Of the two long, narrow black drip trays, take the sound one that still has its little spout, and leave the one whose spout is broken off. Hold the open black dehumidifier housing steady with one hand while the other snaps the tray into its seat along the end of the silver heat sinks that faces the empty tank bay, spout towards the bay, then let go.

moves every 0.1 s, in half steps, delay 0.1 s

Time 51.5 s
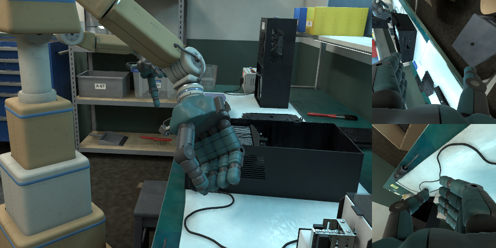C517 R515585417521577439571530563025t500473681i543524684m514524684r486524684l457524684e439482437 L477578630544558432469581549156t500597680i543407683m514407683r486407683l457407683e378523634

R491548487498502499500
R497536497
R498526499
R498510499
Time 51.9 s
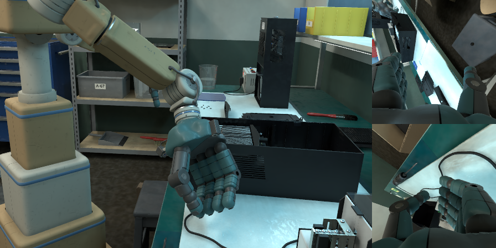C517 R514594415520576439572531562025t500473681i543524684m514524684r486524684l457524684e436492441 L477578630544558432469581549156t500597680i543407683m514407683r486407683l457407683e378523634

R498500501
hold
hold
hold
R498500499
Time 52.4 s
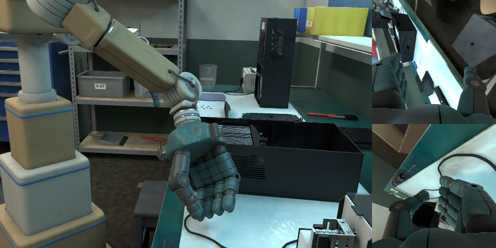C517 R514594415520576439572531562025t500473681i543524684m514524684r486524684l457524684e436492441 L477578630544558432469581549156t500597680i543407683m514407683r486407683l457407683e378523634

R498506499
R498508501
R496508501
R498506501
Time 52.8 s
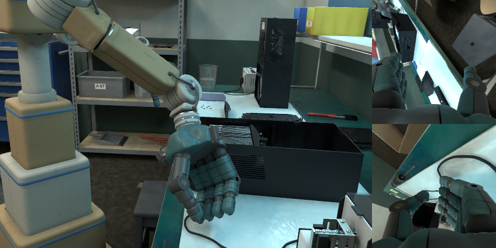C517 R514596415520576439572531562025t500473681i543524684m514524684r486524684l457524684e436494442 L477578630544558432469581549156t500597680i543407683m514407683r486407683l457407683e378523634

R498506501
R498508501
R496508499
R498506499
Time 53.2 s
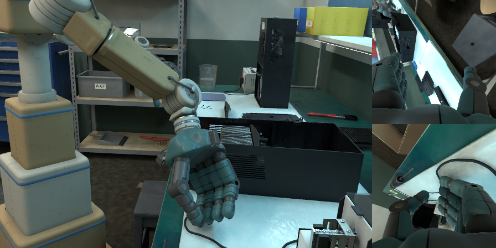C517 R514599415520576439572531562025t500473681i543524684m514524684r486524684l457524684e436497444 L477578630544558432469581549156t500597680i543407683m514407683r486407683l457407683e378523634

R498506499
R496496499
Ri500501500m500501500r500501500l500501500
R498496499
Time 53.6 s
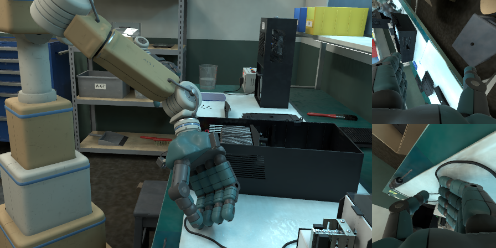C517 R514600415520576439572531562024t500473681i543523684m514523684r486523684l457523684e436497444 L477578630544558432469581549156t500597680i543407683m514407683r486407683l457407683e378523634

hold
hold
hold
R496496493
R495496482
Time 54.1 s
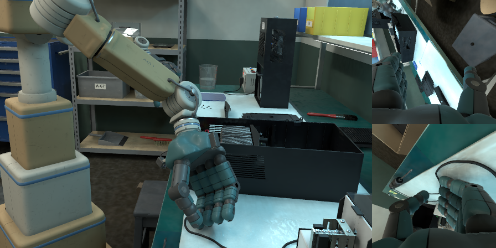C517 R514600415520576439572531562024t500473681i543524684m514524684r486524684l457524684e436497444 L477578630544558432469581549156t500597680i543407683m514407683r486407683l457407683e378523634

R494496469
R494496463
R493494457
R495494457
